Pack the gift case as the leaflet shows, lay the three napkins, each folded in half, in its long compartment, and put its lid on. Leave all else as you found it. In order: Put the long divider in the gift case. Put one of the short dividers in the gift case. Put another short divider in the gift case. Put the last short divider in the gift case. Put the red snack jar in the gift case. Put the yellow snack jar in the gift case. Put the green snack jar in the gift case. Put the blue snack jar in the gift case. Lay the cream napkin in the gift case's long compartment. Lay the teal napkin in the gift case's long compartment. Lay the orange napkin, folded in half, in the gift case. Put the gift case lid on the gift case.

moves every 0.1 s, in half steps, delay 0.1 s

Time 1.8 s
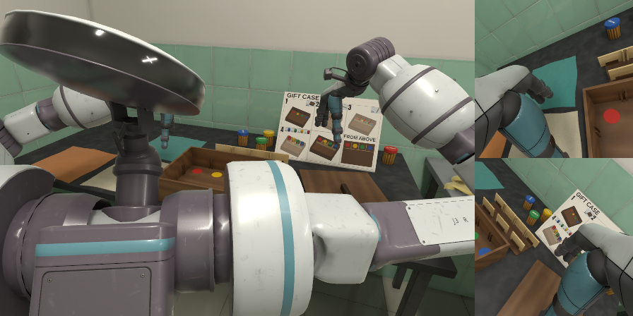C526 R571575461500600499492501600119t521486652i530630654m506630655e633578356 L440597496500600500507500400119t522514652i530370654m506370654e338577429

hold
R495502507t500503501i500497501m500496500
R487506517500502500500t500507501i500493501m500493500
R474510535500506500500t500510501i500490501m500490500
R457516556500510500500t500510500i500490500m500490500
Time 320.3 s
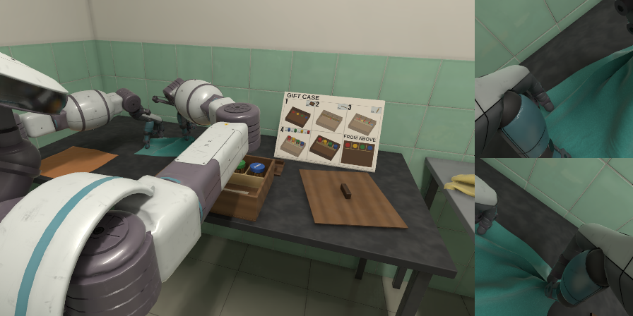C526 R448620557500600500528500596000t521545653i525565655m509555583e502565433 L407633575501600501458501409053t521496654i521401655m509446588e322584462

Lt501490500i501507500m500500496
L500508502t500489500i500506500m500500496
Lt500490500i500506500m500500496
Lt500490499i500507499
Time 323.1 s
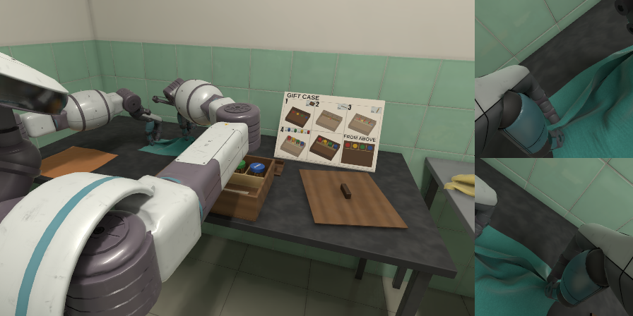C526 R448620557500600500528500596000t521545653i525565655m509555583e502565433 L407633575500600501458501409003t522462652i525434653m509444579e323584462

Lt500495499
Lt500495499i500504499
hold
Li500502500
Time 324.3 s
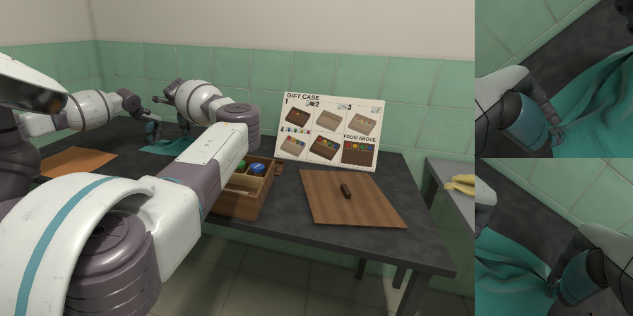C526 R448620557500600500528500596000t521545653i525565655m509555583e502565433 L407633574500600500458501409000t522460653i526438653m509444579e323584462

Lt500527501i497467502m500500507
Lt500530501i497465501m500502508
Lt500527499i497463499m500500504
Lt500516498i498469497m500500507
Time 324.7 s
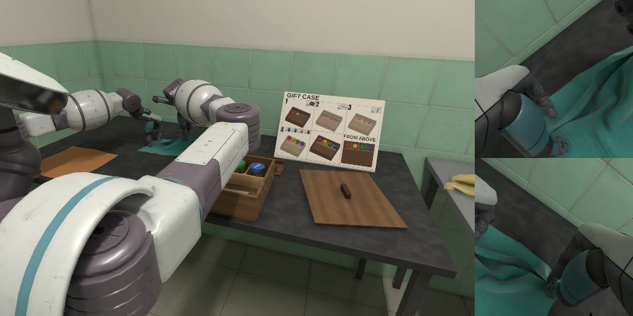C526 R448620557500600500528500596000t521545653i525565655m509555583e502565433 L407633574501600501458501409033t522482654i523413655m509445586e323584462

Lt499503499i498476496
Li499496499
L500504500i500508502
L498500500i501511503
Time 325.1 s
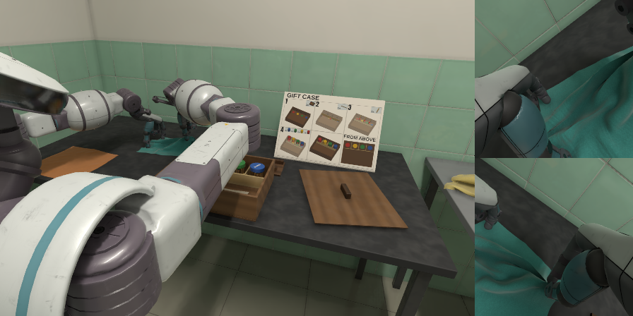C526 R448620557500600500528500596000t521545653i525565655m509555583e502565433 L407633575500600500458500409060t521493653i521382652m509445593e323584462

L498496502t500499501
L501494504
L503492504t500495500i500504500
L503494504t500492500i500507500
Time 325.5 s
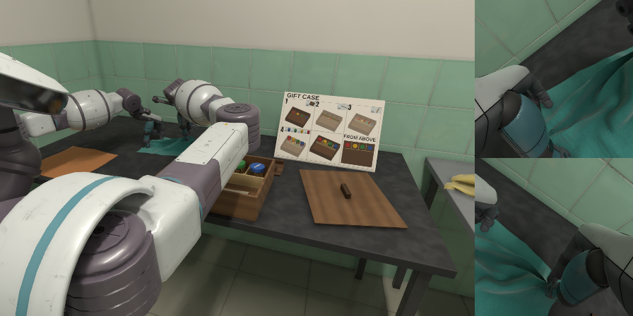C526 R448620557500600500528500596000t521545653i525565655m509555583e502565433 L407633575500600501458501409054t521492653i522392655m509445593e323584462

L501496504t500489500i500509500
L501500504t501500500i500501500
L501502504t500497500i500503500m500500499
Lt500501500m499500500
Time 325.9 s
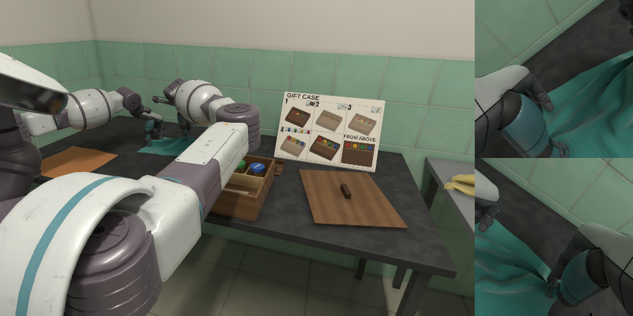C526 R448620557500600500528500596000t521545653i525565655m509555583e502565433 L407632576500600501458501409041t521484653i522400655m509445593e324583463

Lt500496500i500505500
L500502500t500496500i500504500
L500504500t500501500i500501500
Lt500497500i500504500m501500499
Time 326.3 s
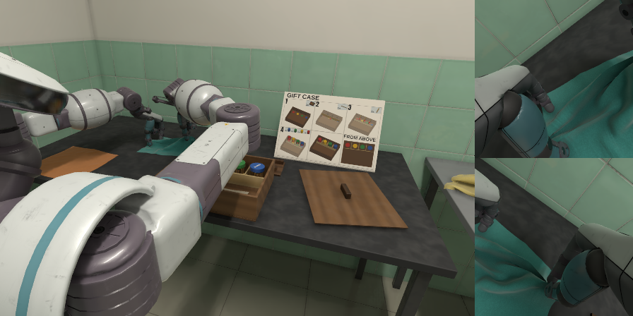C526 R448620557500600500528500596000t521545653i525565655m509555583e502565433 L407632576500600501458501409037t522482653i522403655m508445593e324583463

L500504500t500499500i500501500m501500500
Lt500498500i500502500
L500504500t500499500i500499500
L500504500
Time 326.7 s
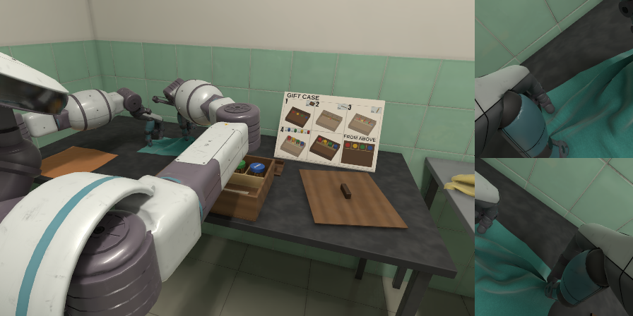C526 R448620557500600500528500596000t521545653i525565655m509555583e502565433 L407633576500600501458501409035t521481653i522405655m509445593e324584463

Lt500499500
Lt500499500
Lt500499500
hold
Li500501500
Lt500496500i500504500
Lt500495500i500505500
Li500506500
Lt500495500i501506500
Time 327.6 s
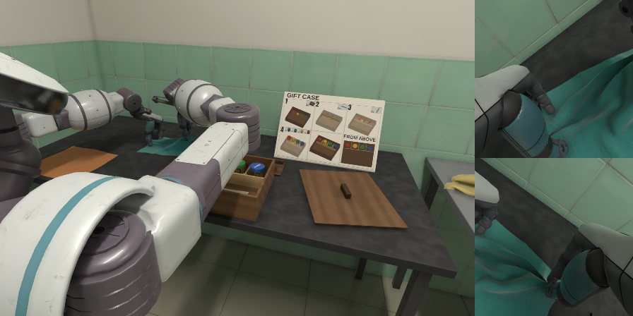C526 R448620557500600500528500596000t521545653i525565655m509555583e502565433 L407633576500600501458501409032t521478653i522408655m509445593e324584463

Lt500495500i501506500
L500506500t500495500i501507500
Lt500494500i501506500
Lt500494500i501507500
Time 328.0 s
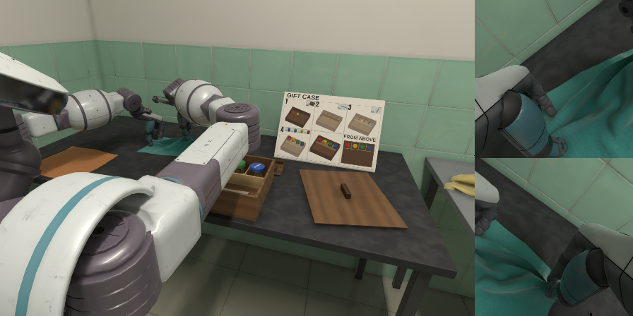C526 R448620557500600500528500596000t521545653i525565655m509555583e502565433 L407633576501600501458501409026t521475654i522413655m509445593e324584463

Lt500493499i501507499
Lt500493499i500507499
Lt500493500i500507500
hold
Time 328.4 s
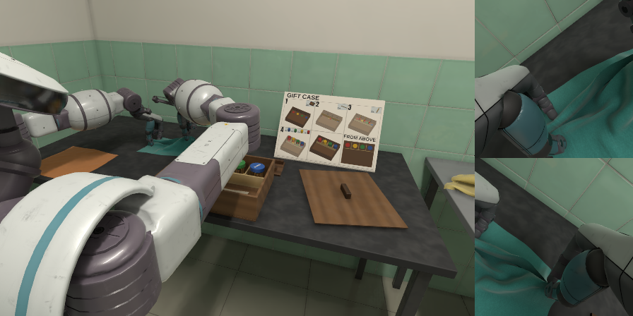C526 R448620557500600500528500596000t521545653i525565655m509555583e502565433 L407633576500600501458501409018t521471654i523422655m509445593e324584463

Lt500493500i500505500
Lt500493499i501507499
Lt500492499i501508499
Lt501492499i501506500
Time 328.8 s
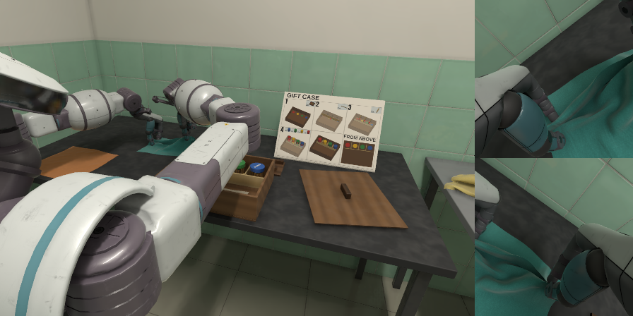C526 R448620557500600500528500596000t521545653i525565655m509555583e502565433 L407633576501600501458501409009t521466654i524428655m509445593e324584463

Lt500492499i500504500
Lt500492499i500505500
L500506502t500493500i501505500
Lt500495500i501506499
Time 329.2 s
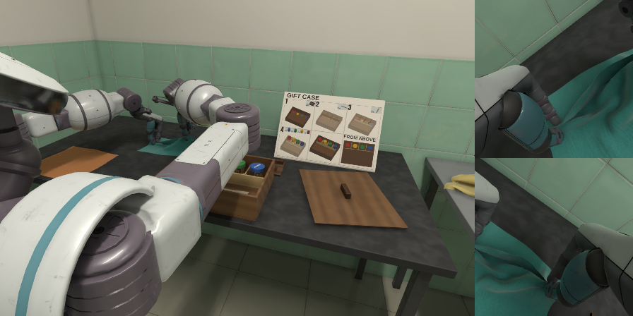C526 R448620557500600500528500596000t521545653i525565655m509555583e502565433 L407633576501600501458501409000t521458653i525434655m509445593e324584463

Lt500494500
Lt500493499
Lt500495499i500504499
Lt501490497i501508497m500500498
